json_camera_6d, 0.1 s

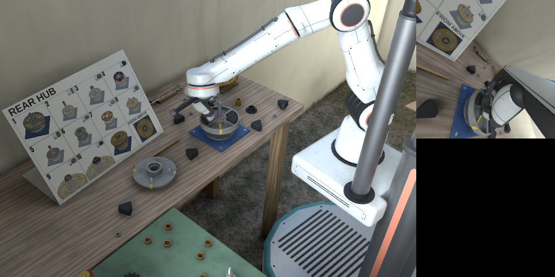R 1 -74 1462, 34 59 73, -40 -61 68, 0, tips 26 61 149, 26 81 157, 9 64 89, -14 61 80, -31 59 72. Base. Camera 957, -1 -77 -64
{"arm": {"position": [0.001, -0.074, 1.462], "rotation": [-0.850, 0.526, -0.030, -0.402, -0.611, 0.682], "gripper": 0.000, "thumb": [0.026, 0.061, 0.149], "index": [0.026, 0.081, 0.157], "middle": [0.009, 0.064, 0.089], "ring": [-0.014, 0.061, 0.080], "little": [-0.031, 0.059, 0.072]}, "base": [0.000, 0.000, 0.000]}

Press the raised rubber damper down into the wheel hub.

{"arm": {"position": [0.002, -0.071, 1.459], "rotation": [-0.848, 0.529, -0.034, -0.406, -0.608, 0.682], "gripper": 0.000, "thumb": [0.026, 0.063, 0.148], "index": [0.028, 0.064, 0.148], "middle": [0.009, 0.063, 0.089], "ring": [-0.014, 0.061, 0.079], "little": [-0.030, 0.059, 0.072]}, "base": [0.000, 0.000, 0.000]}
